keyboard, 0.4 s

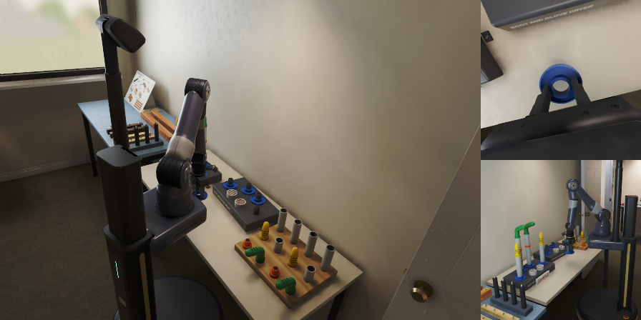R -136 967 1328, 3 100 3, 58 0 -81, 42. Base. Camera 1085, 4 49 87, 100 -8 0

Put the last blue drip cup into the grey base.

> d91 r15 s25 e2 x8
